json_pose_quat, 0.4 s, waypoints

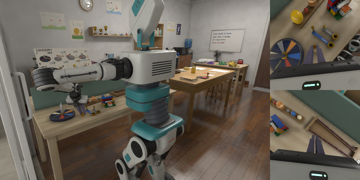R 529 -193 130, 40 23 -88, 50 -86 0, 6. L 399 303 24, 37 -31 -88, -64 -76 0, 15. Base. Camera -613 667 517, 73 -62 -30, -65 -76 0
{"right": {"position": [0.529, -0.193, 0.130], "rotation": [0.062, -0.937, -0.254, -0.233], "gripper": 0.006}, "left": {"position": [0.399, 0.303, 0.024], "rotation": [0.084, 0.909, -0.333, 0.235], "gripper": 0.015}, "base": [0.000, 0.000, 0.000]}

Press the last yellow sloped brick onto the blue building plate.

{"right": {"gripper": 0.008}, "left": {"position": [0.399, 0.301, 0.036], "gripper": 0.000}}
